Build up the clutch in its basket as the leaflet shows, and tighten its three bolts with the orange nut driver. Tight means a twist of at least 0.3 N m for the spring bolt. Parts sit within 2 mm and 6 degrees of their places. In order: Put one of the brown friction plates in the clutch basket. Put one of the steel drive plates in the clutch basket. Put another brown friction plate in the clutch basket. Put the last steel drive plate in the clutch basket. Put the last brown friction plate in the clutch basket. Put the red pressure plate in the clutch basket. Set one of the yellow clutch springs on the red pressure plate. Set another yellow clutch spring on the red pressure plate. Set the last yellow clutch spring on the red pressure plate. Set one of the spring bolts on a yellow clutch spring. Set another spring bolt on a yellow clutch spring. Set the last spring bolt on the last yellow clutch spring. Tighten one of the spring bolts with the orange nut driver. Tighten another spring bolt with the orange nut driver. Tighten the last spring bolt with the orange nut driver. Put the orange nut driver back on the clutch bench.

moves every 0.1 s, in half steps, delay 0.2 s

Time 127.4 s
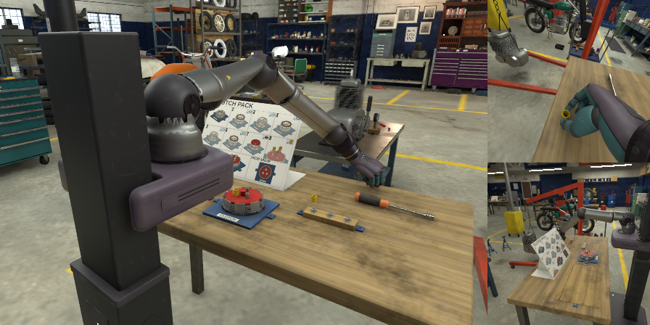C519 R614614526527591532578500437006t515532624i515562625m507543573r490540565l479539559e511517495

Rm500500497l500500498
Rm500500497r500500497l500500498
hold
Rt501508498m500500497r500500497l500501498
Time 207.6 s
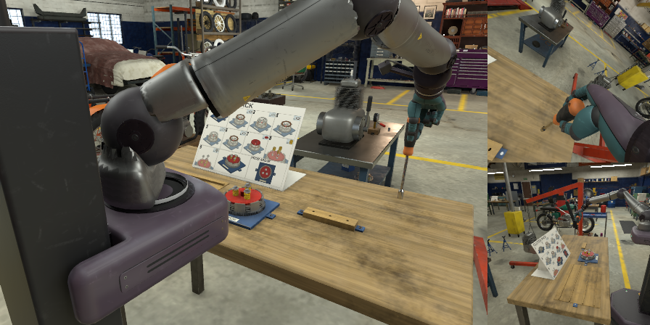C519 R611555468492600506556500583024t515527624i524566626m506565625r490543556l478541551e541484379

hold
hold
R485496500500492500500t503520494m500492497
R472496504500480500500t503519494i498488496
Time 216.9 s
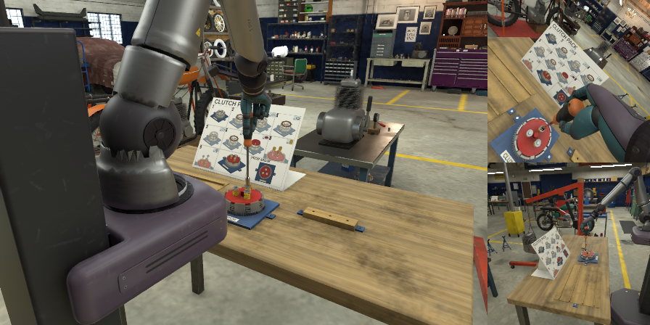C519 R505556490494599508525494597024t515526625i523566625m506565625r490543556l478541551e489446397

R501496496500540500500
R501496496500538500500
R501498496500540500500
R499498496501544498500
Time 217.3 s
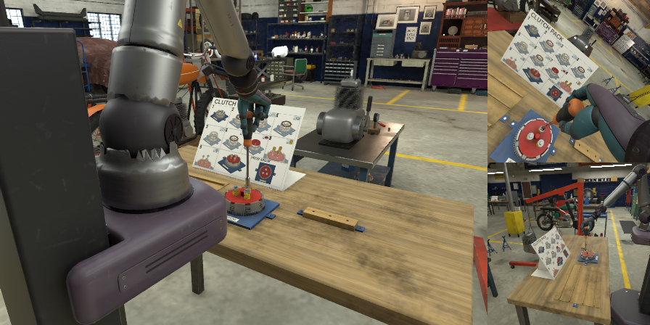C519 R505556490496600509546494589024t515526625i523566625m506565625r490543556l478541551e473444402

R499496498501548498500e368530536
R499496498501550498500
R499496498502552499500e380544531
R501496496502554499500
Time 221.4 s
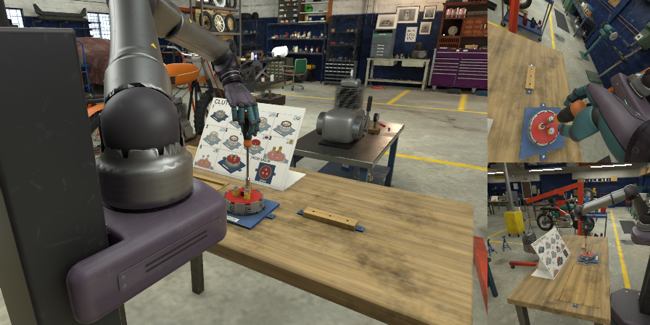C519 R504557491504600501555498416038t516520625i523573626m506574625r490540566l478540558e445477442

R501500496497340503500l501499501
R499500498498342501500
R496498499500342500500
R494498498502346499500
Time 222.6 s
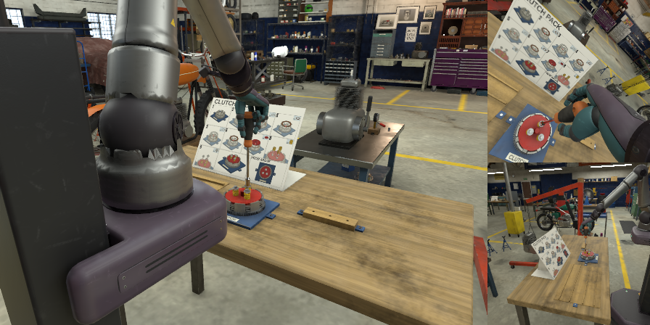C519 R504558491500600499549501587038t516520625i523573626m506574625r490540566l479539560e468445406

R501494498502442501500
R501496498502440501500e610520466
R501494498502430501500
R501496498502414501500e644550465
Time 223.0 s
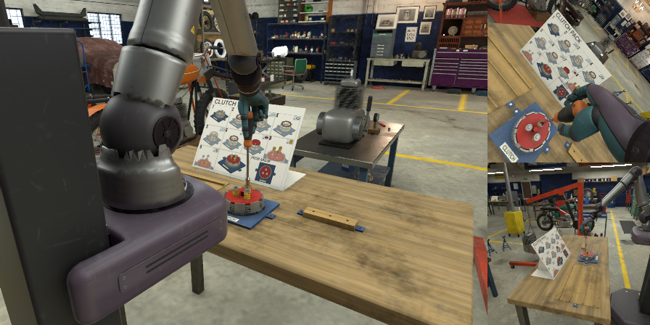C519 R504558491500600499519501598038t516520625i523573626m506574625r490540566l479539560e485446401

R501494498504398501500
R501492498503380503500e651588482
R501492496503362503500e639604508
R501494496503350503500
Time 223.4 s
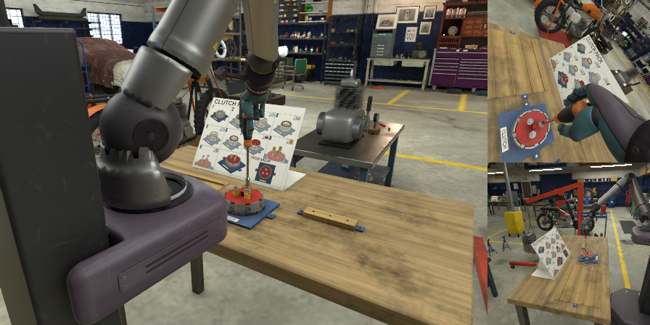C519 R504558491500600499472501596038t516520625i523573626m506574625r490540566l479539560e506452395

R503498497502346501500
R504502495502344501500
R502502494500342500500
R502504494498342499500
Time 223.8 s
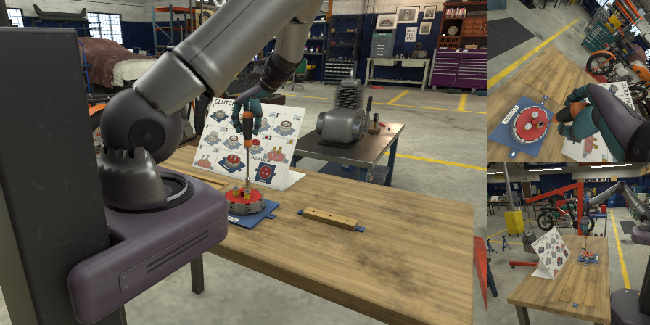C519 R504557491500600501412500547038t516520625i523573626m506574625r490540566l479539560e526468398

R500504494498342499500
R500502494496342499500
R499502496496348499500t499506500i500495500m500495500
R499500496497386497500i500494500
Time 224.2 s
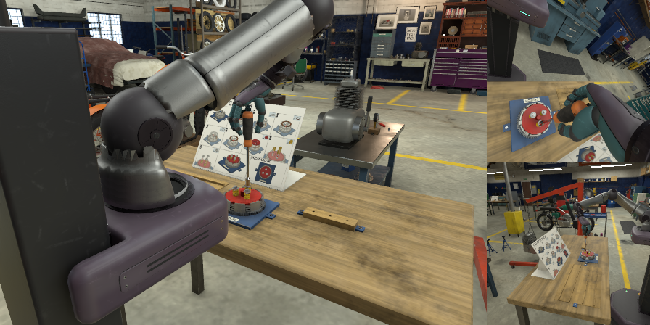C519 R504557491499600502407500464038t516520625i523573626m506574625r490540566l479539560e529484415

R499500498497432497500t500506500i500494500m500495500
R499498496497470497500t500505500i500494500m500495500
Rt500500499i500494500m500499500
Rt500507498i500497499m500497499l500500499
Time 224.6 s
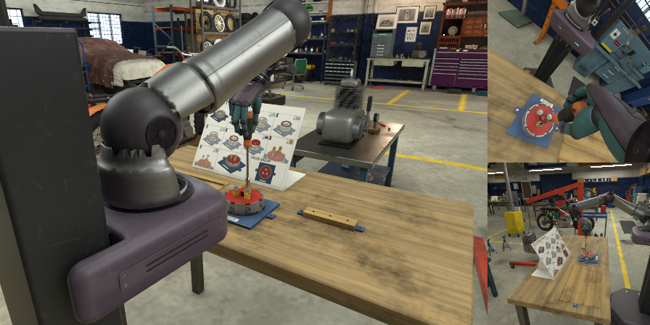C519 R504557490499600501443500418028t515525625i523567626m506569626r490540566l479539560e522489428

Rt501515496i499496498m500495498r500500497l500500498
Rt502518496i499495498m500494498l501500497
R501498498500504500500i499493498m500493497r500500497
R501500498500542500500i499492498r500500497l501501497
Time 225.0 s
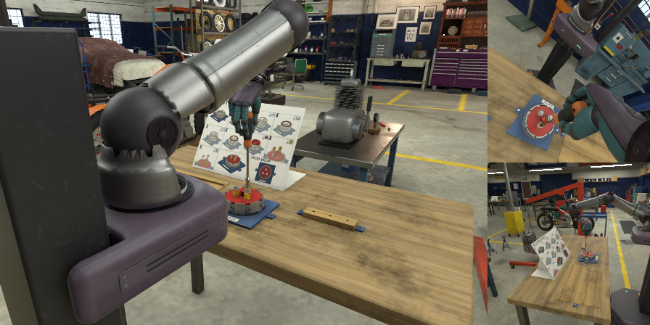C519 R504557490500600500445500417025t515527624i524566626m506568626r490540565l479539558e521490429

R501500498500590500500t501515496i499491498m500492497r500500497
R501498496500628500500t501516496r500500497l500500498
R501498496500646500500t502517495i499491497m500492497r500500497l500500498
R501498498499654502500l500500498e543440383
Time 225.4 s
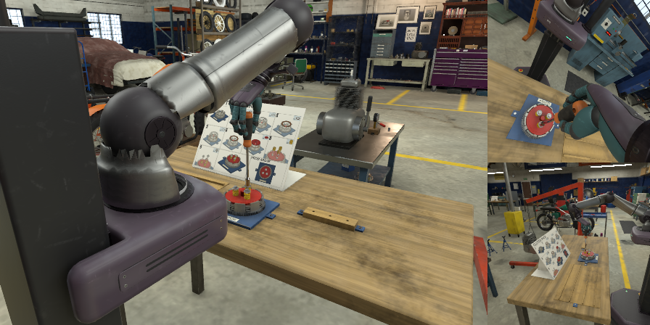C519 R504557491500600500425500434024t515527624i524566626m506568625r490540561l479540555e523489427

R499498498499658502500r500501497l500501498
R501498498501660502500l500501498
R501498498501660502500
R501498498502660501500
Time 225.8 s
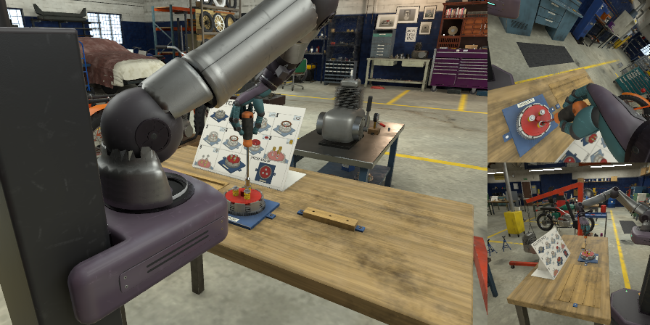C519 R504557491501600500401501511024t514527624i524566625m506568625r490540558l479540552e529480410

R501500498502658501500t503517495r500501499l500501499
R503500497502646501500
R503500497502632501500
R506500495502618501500r499502499
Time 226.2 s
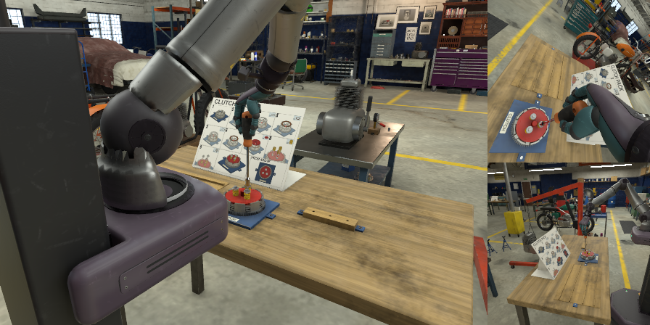C519 R504558491500600499443501582024t515527624i524566625m506568625r490541556l478541551e521463395

R505500497502598499500e354440528
R503498497502580499500
R501498496502566499500e380472531
R501498496502560499500
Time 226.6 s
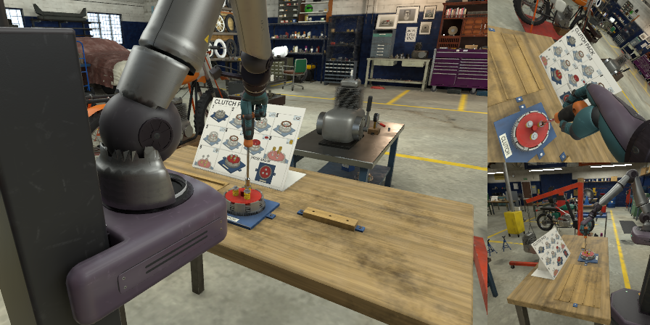C519 R504558491499600499502501600024t515527624i524565625m506567625r490543556l478542551e498449397

R501500496501558498500e383490534
R501498498501558498500
R501500498501560498500e383504534
R501498496501562498500
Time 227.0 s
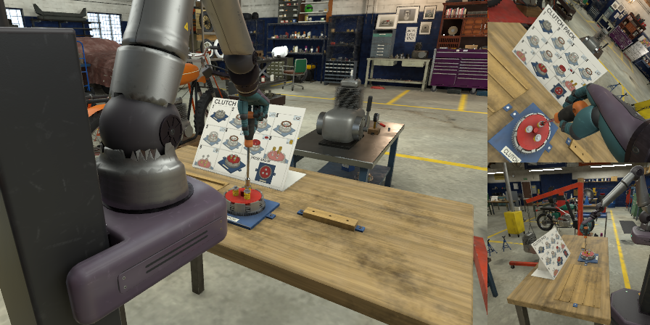C519 R504558491499600500535501594024t515527624i524565625m506567625r490543556l478542551e480445402

R501498496501564498500t504518495i498492498e401514531
R503498497501564498500
R503500497499582498500
R503500497499608498500
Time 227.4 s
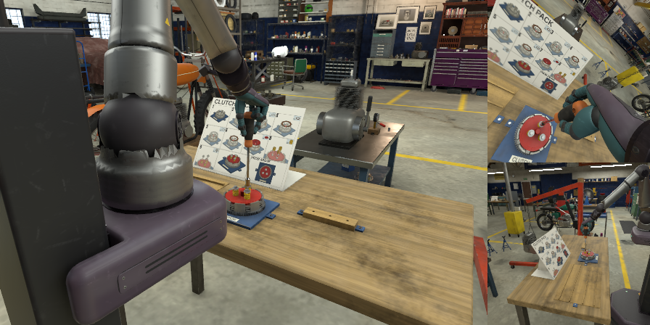C519 R504558491499600500564501577024t516527624i524566625m506567625r490543556l478542551e463446408

R501498498499634498500e394562571
R499498498499648498500
R499498496499654498500
R497498495499656498500
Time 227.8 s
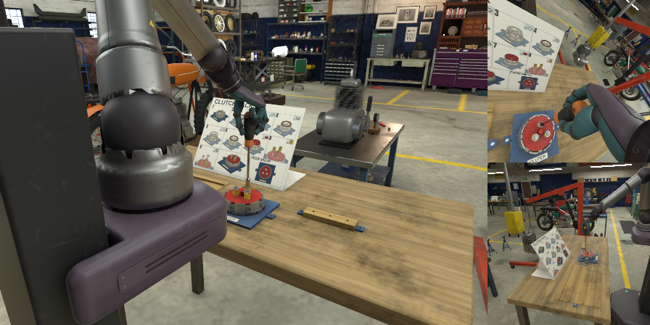C519 R505558491498600500596502528024t516527624i524566625m506567625r490543556l478542551e448452415

R495500494499658498500
R495500496498658499500
R495500496498656501500
R495500494497656503500
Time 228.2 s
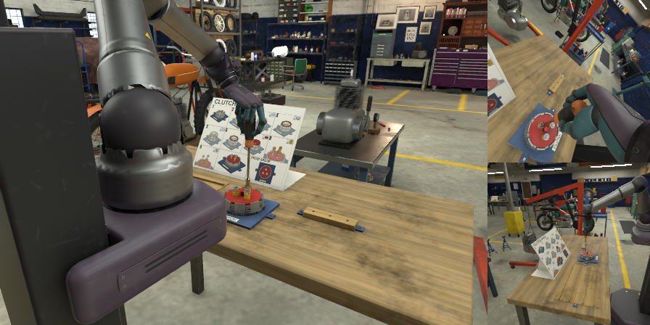C519 R505558491500600502584501446024t516527624i524566625m506567625r490543556l478542551e441465430

R495500494497656503500t501517495i498491498
R497500495497656503500
R497498497495626503500
R499498498497580503500
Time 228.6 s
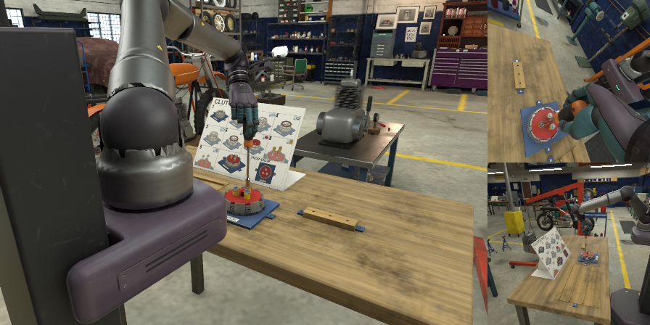C519 R505558490501600502514502401024t516527624i524566625m506567625r490543556l478542551e450479444

hold
hold
hold
hold
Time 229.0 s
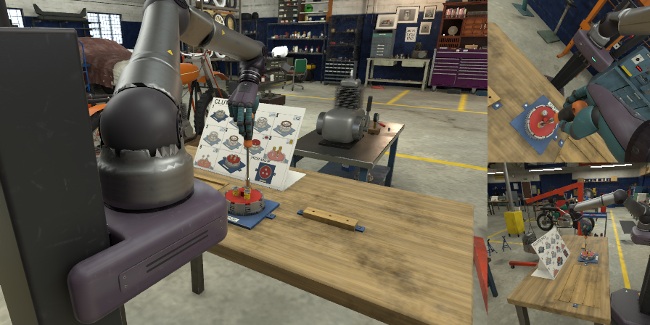C519 R504558491500600500470500405024t515527624i523566626m506568625r490543556l478542551e460484449

Rm500493498
Rt501508498i499496499m500497499
Rt500499500i500501500m500500499
Rt500498500i500502500m500502500
Rt500496500i500504500m500504500
Rt500495500i500506500m500505500r500498502l500499502
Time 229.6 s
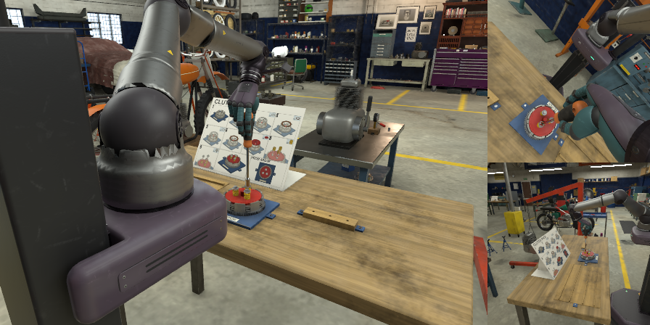C519 R504558490500600500469500405027t515526624i524567626m506569625r490543556l478542551e461484449

Rm500505500r500499504l500499503
Rm500501500r500498507l501497504
Rl501499505
R501500496500472500500r500500504
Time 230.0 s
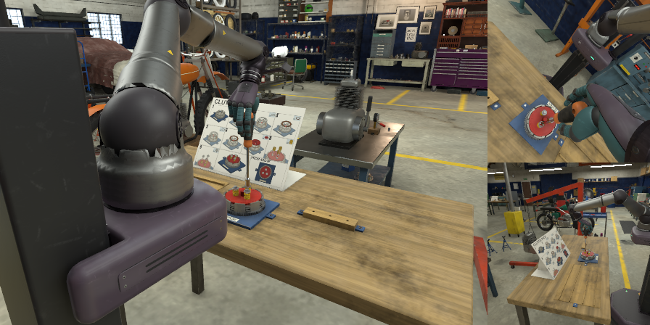C519 R504558490500600500469500405038t515521624i524573626m506574625r490542559l478541553e461484449

R501500496500426500500r500500502l500500503
R499498496500384500500r500500502
R499496496500358500500r500500502l500500502
R499496496500348500500r500500502
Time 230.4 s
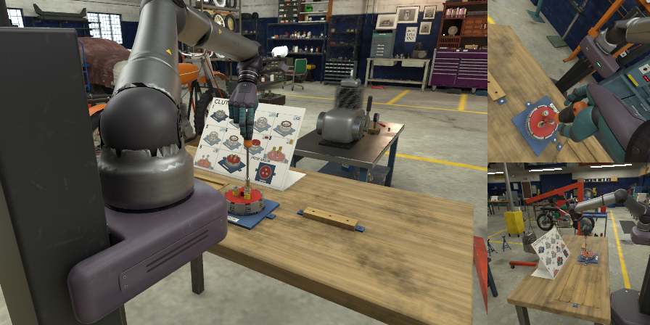C519 R505558490500600501489501401038t515520624i524573626m506573625r490541564l478539558e458483448

R501496496499344498500r500499501l501500501
R501496498499342498500
R501496498499342498500
R501498498501340498500
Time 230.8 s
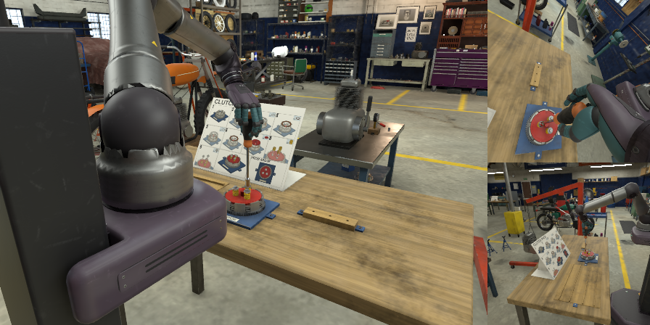C519 R505558490499600501565501424038t515520624i524573626m506573625r490540566l479539559e446474440

R499498498501340498500
R497500497501342498500
R494500498502342499500
R494500498502360501500
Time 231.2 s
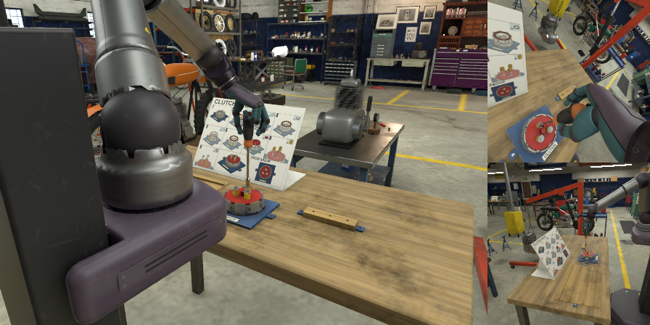C519 R505558491499600500600501500038t515520624i524573626m506573625r490540566l479539559e442459424

R495498496502386499500
R497494497504412499500
R497494497504426499500e590476462
R499494498502434501500
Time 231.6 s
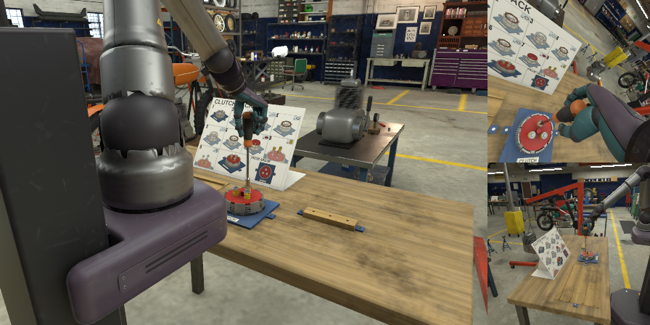C519 R504558491499600498574502567038t515520624i524573626m506573625r490540566l479539559e455449412

R501496498502438501500e604490466
R503496497502440501500
R503496497502440501500e613502463
R501494496502440501500
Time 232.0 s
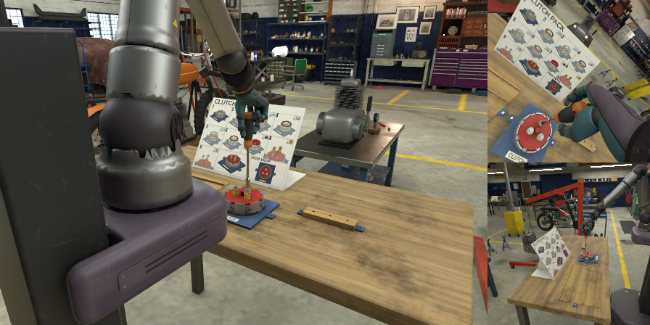C519 R504558491499600499545501589038t515520624i524573626m506573625r490540566l479539559e470445406

R501494498502442501500
R501496498502436501500e617524466
R501496498502420501500e631540468
R499496498504404501500
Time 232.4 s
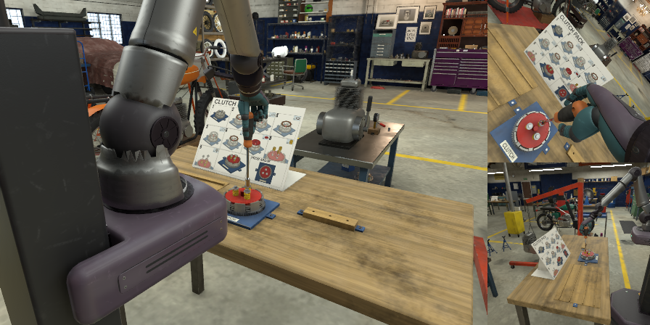C519 R504558490500600498514502599038t515520624i524573626m506573625r490540566l479539559e488446400

R500494500503386503500
R501492498503370503500
R502494499503356503500e631612522
R503496497503348503500
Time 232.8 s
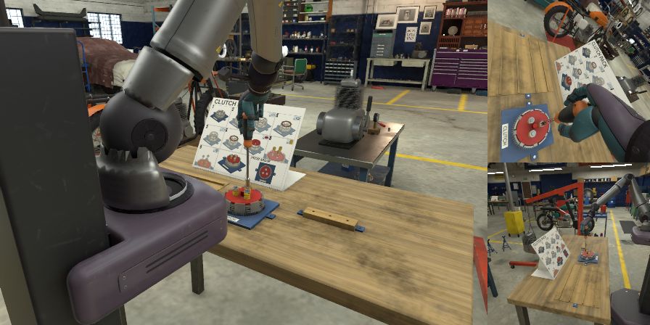C519 R504558491500600498463502593038t515520624i524573626m506573625r490540566l479539559e509454395

R504498495501344502500
R502500494501342502500
R502502494500342500500
R502504494500342500500
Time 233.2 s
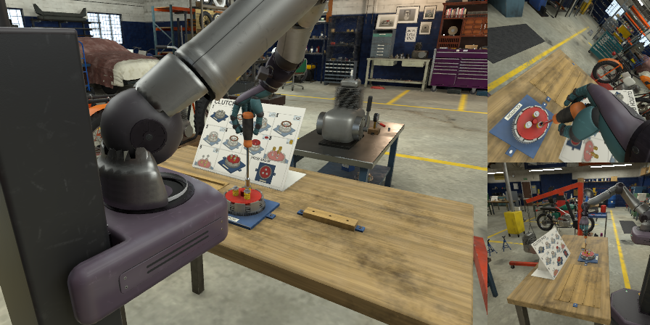C519 R504557491500600500407500536038t515520624i524573626m506573625r490540566l479539559e527471400

R500504494498342499500
R499502496496342499500
R499500496497368497500t500505500i500494500m500496500
R499500498497414497500
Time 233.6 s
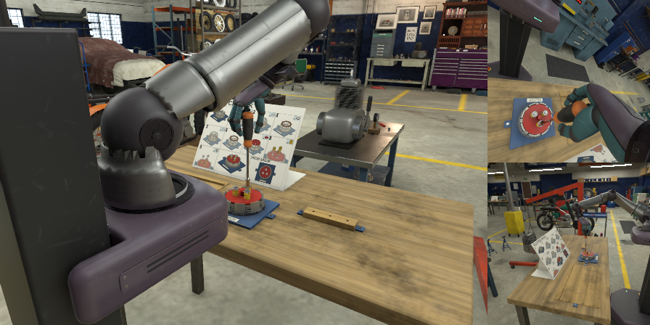C519 R504557490499600502412500452038t515520624i524573626m506573625r490540566l479539559e528485418

Ri500494500m500496500
Rt500504500i500494500m500496500
Rt500504500i500494500m500496500
Rt500499500i500499499m500496500
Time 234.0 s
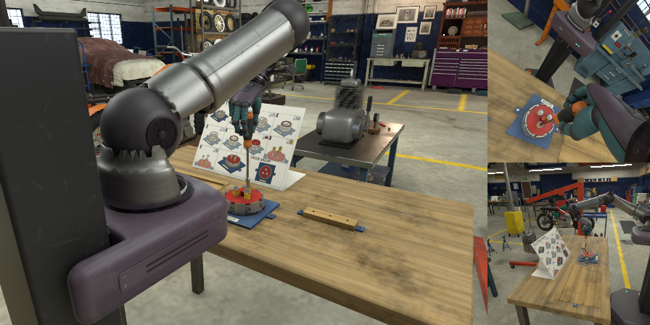C519 R504558490499600500443500418028t515525624i524567626m506569625r490540566l479539559e521490429

Ri500500499m500496500
Rt500502499i500497499m500501500
Rt501511498i499493499m500499499r500500499l500500499
R499498496t501516497i499492499m500497499r500500497l500500497
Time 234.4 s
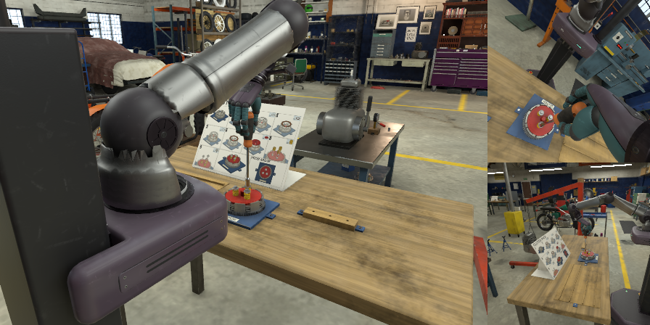C519 R504558490500600500444500417027t515523625i524566625m506565625r490540566l479539559e521490429

R499498496500526500500t501514497i499492498m500495498l501500497
R499498498500570500500r500500497
R501500498500614500500t502512497i498491497m500494498r500500497l501501498
R501498496500640500500t503513497l500500498
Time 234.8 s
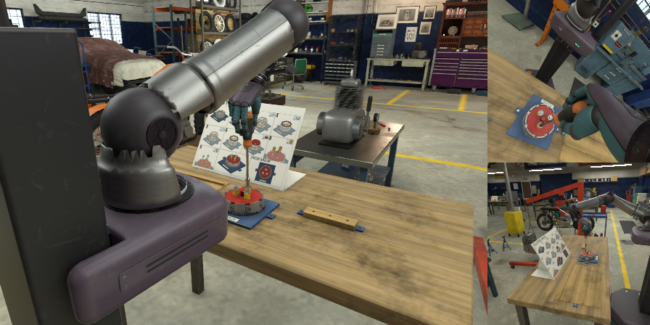C519 R504558490500600500439500421023t514527624i524565626m506566625r490540563l479539557e521490429

R501498496499652502500t504515496i498491497m499493497r500500497l500500498
R501498498499656502500t504517495i499490497r500501497l500500498
R501498498499658502500t504518495l500501498
R501498498499660502500r500501498l500501498
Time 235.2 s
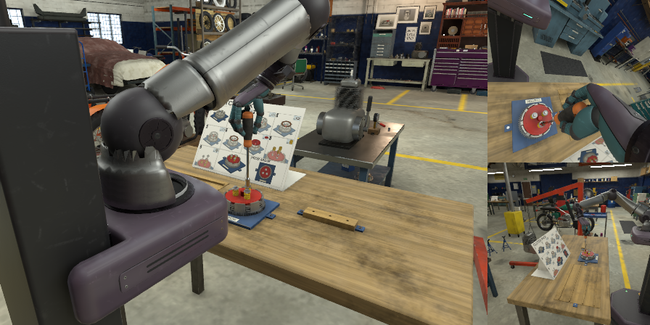C519 R504558490501600500402501481023t514526624i524564625m506565624r490540560l479539554e527484417

R501498498502660501500m500493498r500501498
R502498499502660501500
R503500497502652501500r500501499l500501499
R506500495502638499500
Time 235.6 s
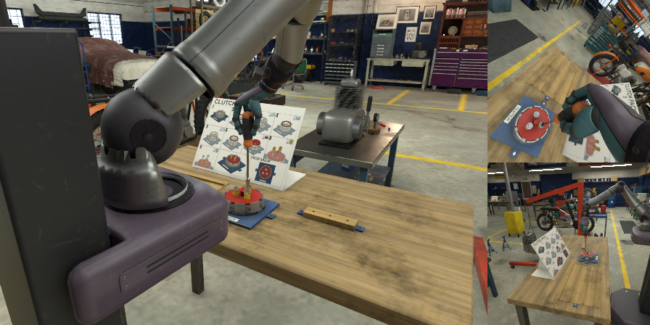C519 R504558491500600499422501562022t514527624i525564625m506565625r490541557l478541552e525469399

R506500495502626499500
R505500497502606499500r499501499e351434525
R503498497502588499500
R503498497502572499500e376468530
